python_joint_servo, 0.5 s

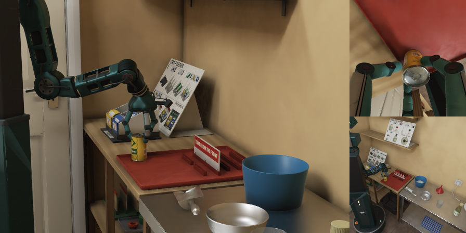R joints 64 3 106 31 -83 129, 284 -291 84, -1 0 -100, -99 17 1, 46, tips 0 -21 147, 32 18 152, -31 18 152. Torso joints 821. Base. Camera -1314 -1400 587, 83 51 -22, 52 -85 1
arm.servo_j([1.116, 0.046, 1.843, 0.546, -1.456, 2.254])
arm.gripper.move(0.046)
arm.move_thumb(0.000, -0.021, 0.147)
arm.move_index(0.032, 0.018, 0.152)
arm.move_middle(-0.031, 0.018, 0.152)
torso.move(0.821)
base.move(0.000, 0.000, 0.000)

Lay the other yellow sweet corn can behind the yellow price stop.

arm.servo_j([1.200, 0.087, 1.818, 0.578, -1.512, 2.195])
arm.gripper.move(0.045)
arm.move_thumb(0.000, -0.037, 0.152)
arm.move_index(0.030, 0.017, 0.153)
arm.move_middle(-0.030, 0.017, 0.153)
